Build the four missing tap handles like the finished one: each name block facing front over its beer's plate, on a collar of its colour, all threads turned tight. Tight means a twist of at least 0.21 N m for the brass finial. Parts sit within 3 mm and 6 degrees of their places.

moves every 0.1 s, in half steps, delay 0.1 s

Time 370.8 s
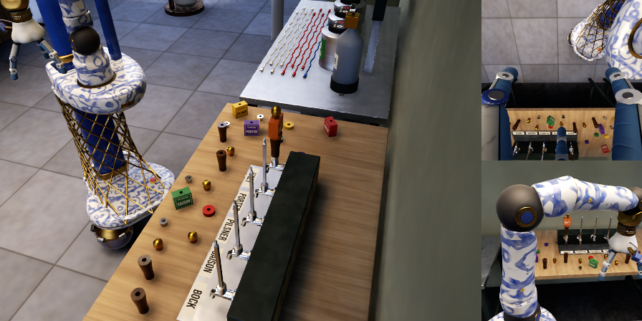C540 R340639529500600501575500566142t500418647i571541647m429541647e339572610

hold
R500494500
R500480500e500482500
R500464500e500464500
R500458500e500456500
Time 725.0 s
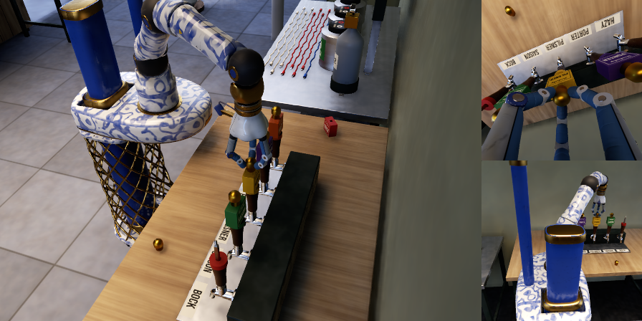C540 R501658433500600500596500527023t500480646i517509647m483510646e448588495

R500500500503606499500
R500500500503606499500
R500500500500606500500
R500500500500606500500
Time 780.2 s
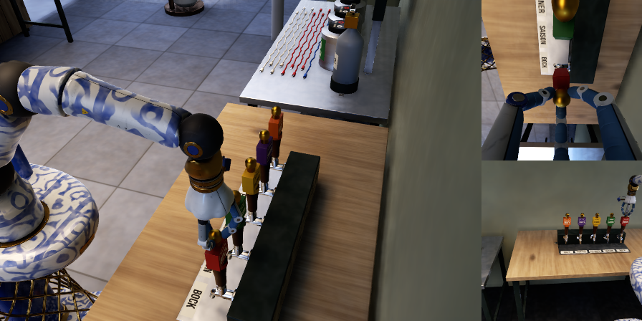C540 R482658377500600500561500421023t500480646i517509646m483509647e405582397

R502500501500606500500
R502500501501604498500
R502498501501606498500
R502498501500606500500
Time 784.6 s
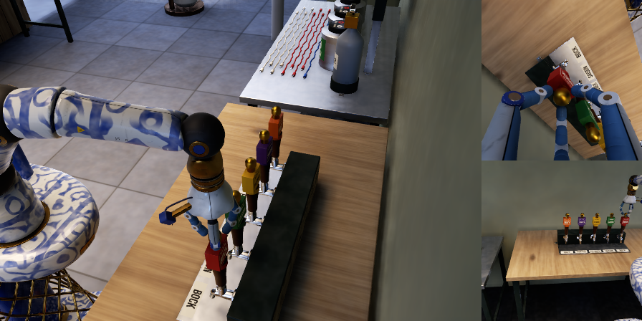C540 R483658377500600500477500597034t500475646i522513646m478512647e402586384

R498498499500394500500i497498500
R500500500499394502500t500505500i497498500m502499500
R500500500500404500500t500499500i497498500m500501500
R498498499500418500500t500501500i501500500m501500500
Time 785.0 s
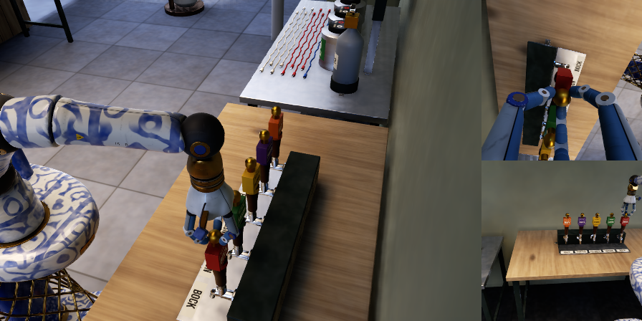C540 R483658377500600500414500550026t500480647i519511646m481510647e402588379

R497500501500460500500t500504498i496497498m506498497
R499500502500520500500t500508497i493495496m511495495
R500500500500566500500t500508496i491495496m511495495
R500500500500592500500t500506497i493497497m507495497
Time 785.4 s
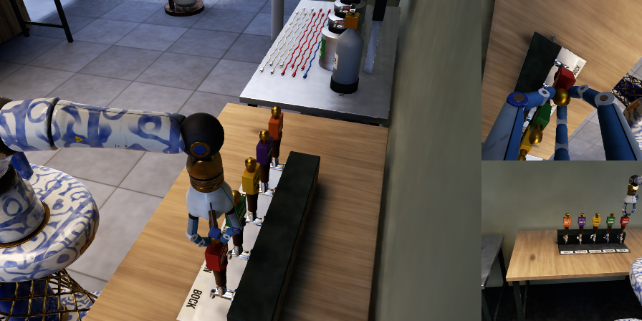C540 R483658377500600500412500548024t500481646i518509646m483510646e402588379

R500498500500602500500t500507497m507494497
R500498500500606500500i491497496m508493496
R500498500501606498500t500508497i490496496m509493496
R500498500501604498500m510492495
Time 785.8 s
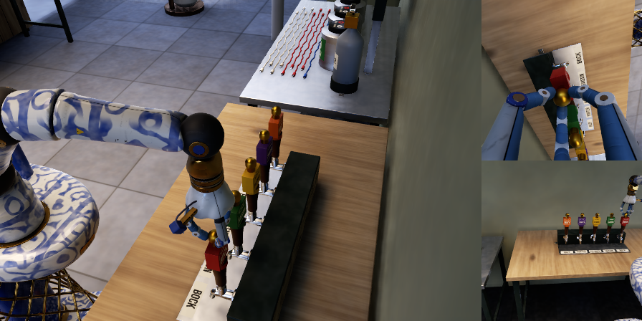C540 R483658377500600500464500593023t500481646i518510646m483510646e402586382

R500498500502604501500e503494512
R500498500502606501500t500509497i490496496m509492495
R500500500500606500500
R499498502500606500500
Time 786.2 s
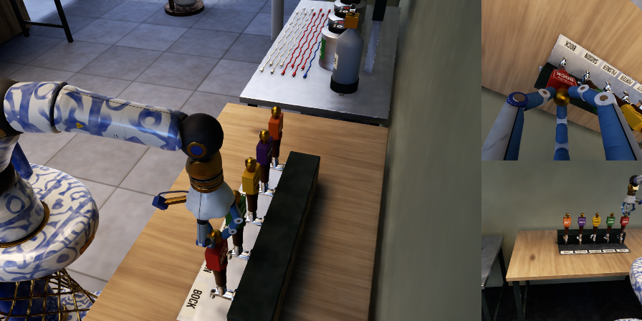C540 R483658377500600500543500590023t500481646i518510646m483510646e402584386

R500500500502606501500
R502500501502604501500
R502500501500606500500
R502500501500606500500
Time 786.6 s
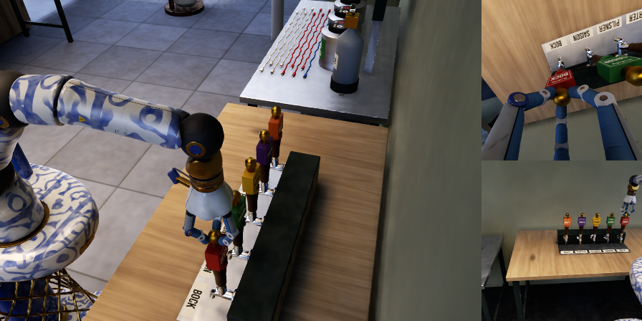C540 R482658377500600500595500531023t500481647i517509646m483509646e403584390

R500500500503606499500
R502500501501606498500
R502500501500606500500
R502500501502606501500
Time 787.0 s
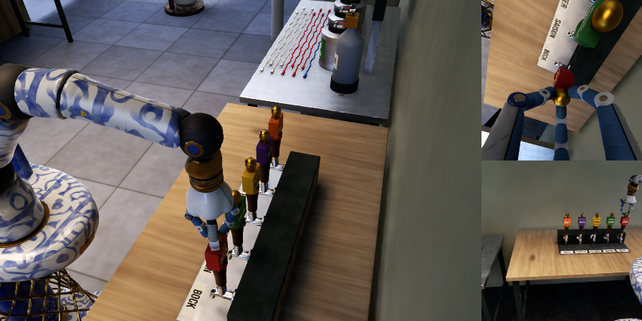C540 R482658377500600500588500452023t500481647i517510646m483509646e404583395

R502500501501606498500
R502500501500606500500
R502500501500606500500
R502500501501606498500
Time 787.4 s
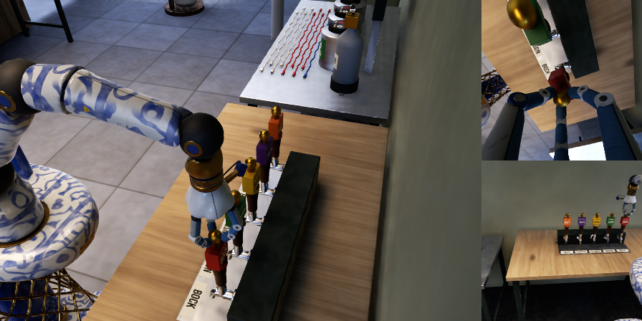C540 R482658377499600500524500403023t500481647i517510646m482509646e405583399

R500500500501606498500
R500500500502606501500
R502500501502606501500
R500500500500604500500
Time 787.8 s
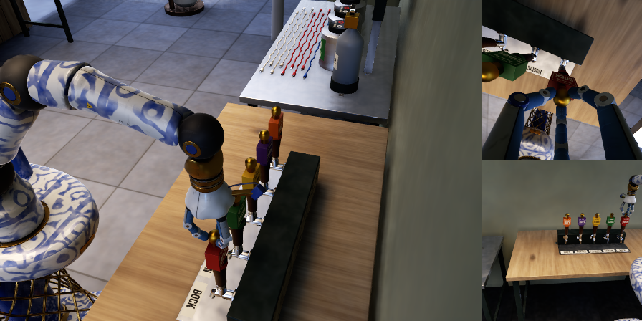C540 R483658377500600500446500416023t500481647i517510646m482509646e406583403

R500500500500604500500
R502500501500606500500e504502511
R500500500500598500500t500504498i495497498m505496498
R499500502500582500500t500499500i500499500m500499500
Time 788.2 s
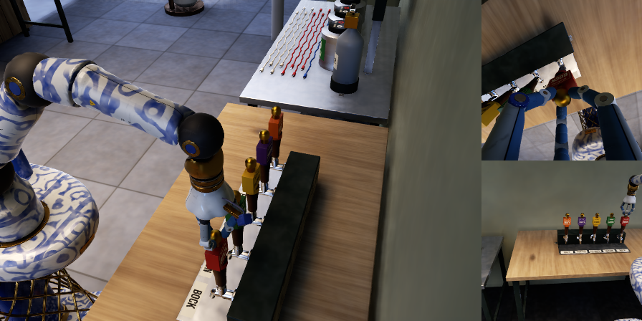C540 R483658377500600500402500480023t500482647i517511646m482510646e408583406

R499500502500556500500t500499500i501500500m499500500
R502500501500524500500t500499500i501501500m498501500
R500500500500506500500t500498500i500502500m497501500
Rt500497500i501502500m497502500
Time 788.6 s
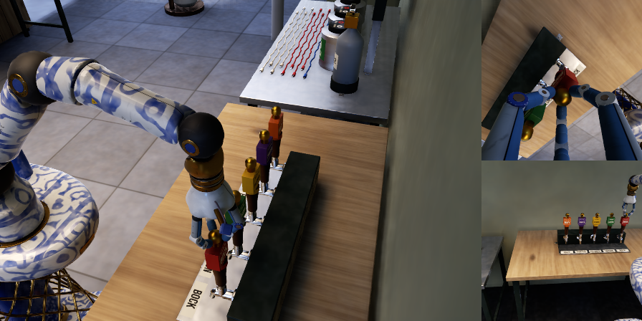C540 R483658377500600500401500514027t500480647i520511647m481510647e408584408

Rt500497500i502503499
Ri502502499
R500500500500494500500t500498500i501501500
R500500500500470500500i500499501
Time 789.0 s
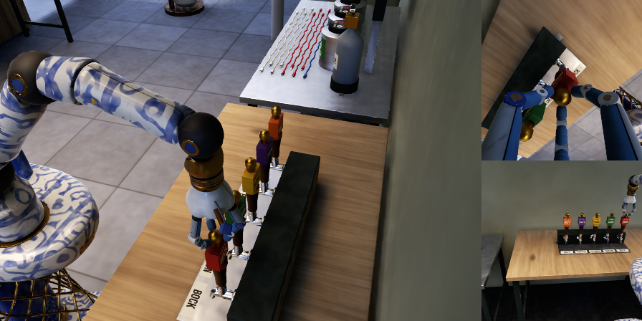C540 R483658377500600500401500514033t500477647i521513646m479512647e408583408

R500500500500442500500
R501500498500416500500i500499500
R500498500500400500500
R498498499500396500500
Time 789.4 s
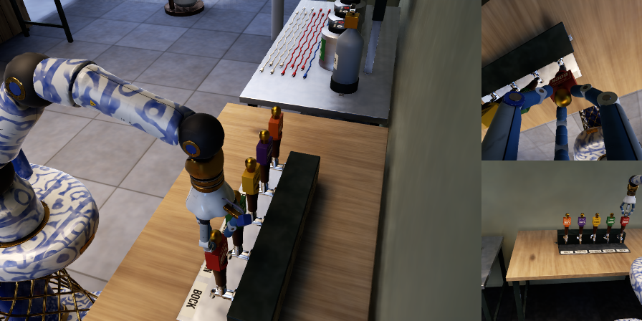C540 R483659377500600500407500464033t500475647i521512647m479512647e408583406

R498500499498394499500
R500500500498392499500
R500500500500392500500
R500500500500394500500
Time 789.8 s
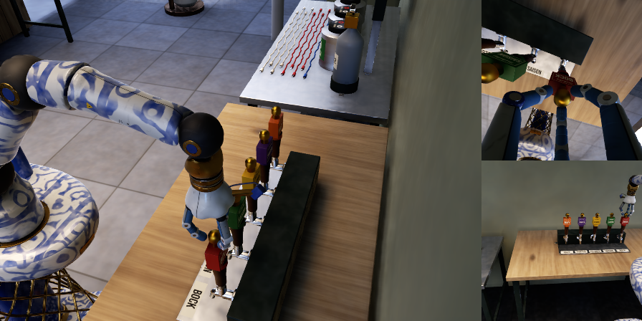C540 R483658377500600500463500407033t500475647i521512646m479512647e406583402

R500500500498394499500
R500498500498392499500
R498498499500392500500
R499500497499394502500
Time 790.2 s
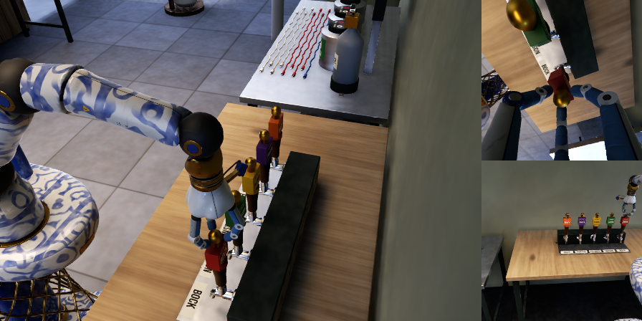C540 R483658377500600500553500415033t500475647i521512646m479512647e404582397

R501500498499394502500
R500500500500392500500
R500500500500392500500
R500500500498394499500
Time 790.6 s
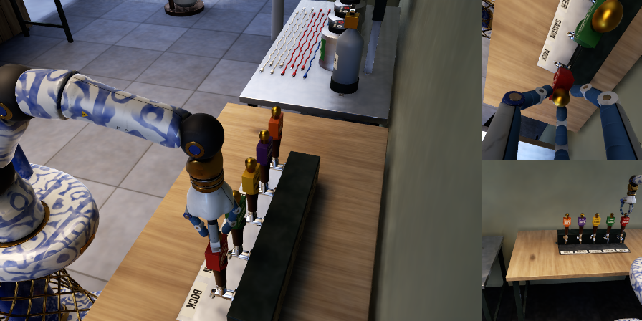C540 R483658377500600500596500471033t500475647i521512646m479512647e404583395

R500500500498394499500
R498498499500392500500
R498500499500392500500t500504500i498499500m503499500
R500500500500392500500t500506500i496498500m505498500
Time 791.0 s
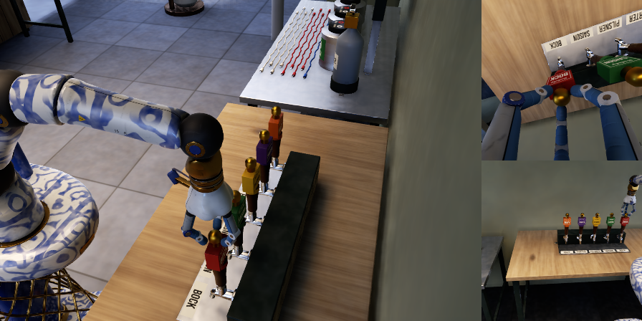C540 R483658377500600500586500550033t500475647i521512646m479512647e403583391

R500500500498392499500e497508474
R500500500498394499500i496498500m505497500
R500500500500396500500t500500499i499499500m505497500
R500500500500408500500t500504498i497498498m504498498
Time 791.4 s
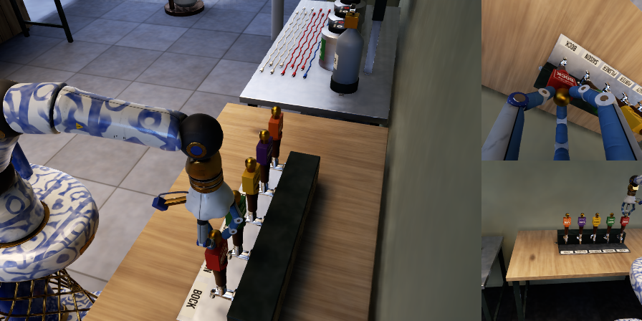C540 R483658377500600500522500598025t500480647i518511647m482510647e402585386

R500500500498434499500t500508497i493495497m508497496
R498500499498490499500t500511496i489492495m511495494
R499498502500546500500i490492495m512495494
R499498502502582501500
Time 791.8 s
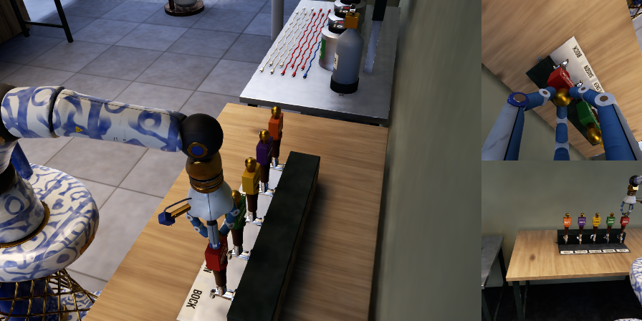C540 R483659377500600500494500600023t500481647i517511646m484510647e402585384

R500498500502600501500
R499498502500608500500
R499498502500608500500
R499498502502608501500
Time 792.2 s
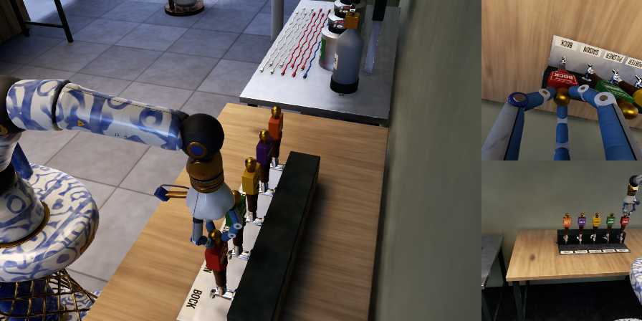C540 R483659377500600499565500576023t500481647i518510646m484510646e403584388

R499498502503608499500
R501498503501608498500
R501498503500608500500
R501498503502606501500
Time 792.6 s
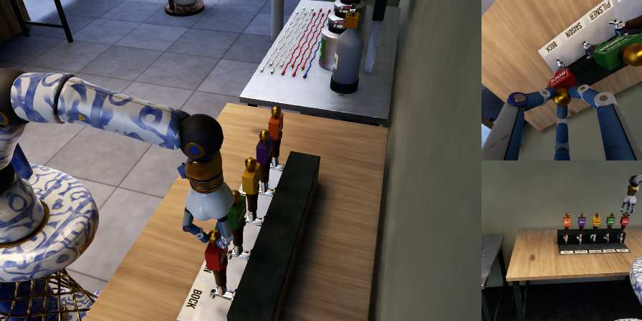C540 R482659377500600500600500493023t500481647i518510646m484510646e404583393

R501498503503606499500
R501498503501608498500i489494494m510493494
R503500504500606500500
R504500502500592500500
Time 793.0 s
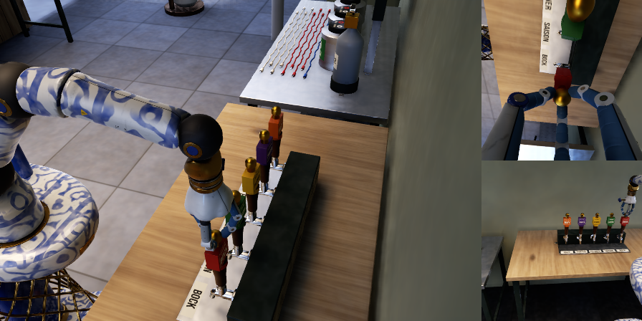C540 R482659377500600500570500429023t500481647i518510646m484510646e404583396

R504498502500572500500
R502498501501542498500
hold
hold
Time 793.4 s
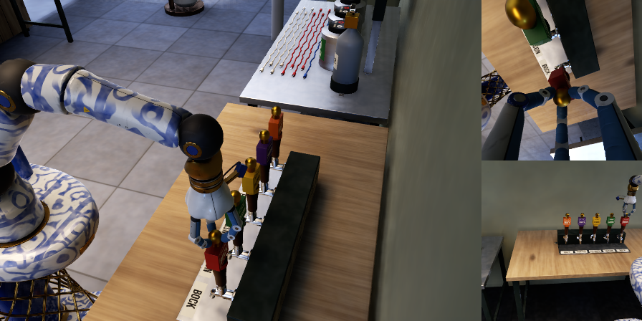C540 R482659377500600500533500405023t500481647i517510646m484510646e405582399

R504498502500516500500t500512495i486492493m514491493
R504498502500534500500t500520490i476486485m524486485
R504498502500540500500t500527484i468481476m532481475
R504498502500540500500t500528483i468481475
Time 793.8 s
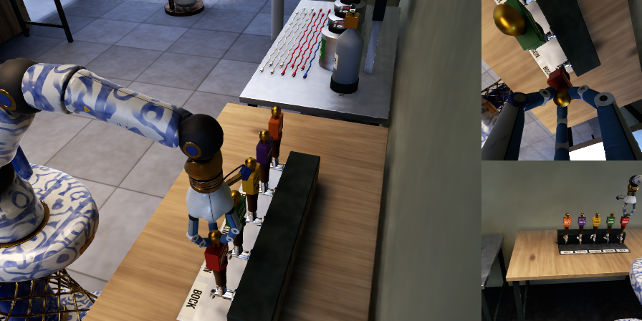C540 R482659377500600500516500401022t500482646i517510646m484510646e405583399

R503498499500542500500t500527484m532480475
R503498499499542497500
R503498499499540497500
R504498500500542500500
